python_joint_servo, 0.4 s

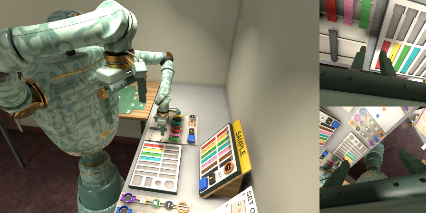R joints 142 22 -117 73 -89 122 -173, 463 -158 583, 3 0 -100, -10 -99 -1, 110. L joints 70 69 -108 126 79 -76 111, 285 299 98, 0 -1 -100, 40 -92 1, 31. Torso joints 473. Base. Camera 790 -491 885, -46 70 -55, 83 55 -1
right.servo_j([2.475, 0.388, -2.044, 1.274, -1.555, 2.125, -3.014])
right.gripper.move(0.110)
left.servo_j([1.219, 1.202, -1.889, 2.205, 1.384, -1.331, 1.941])
left.gripper.move(0.031)
torso.move(0.473)
base.move(0.000, 0.000, 0.000)

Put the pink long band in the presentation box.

left.servo_j([1.174, 1.508, -1.887, 2.204, 1.368, -1.182, 1.593])
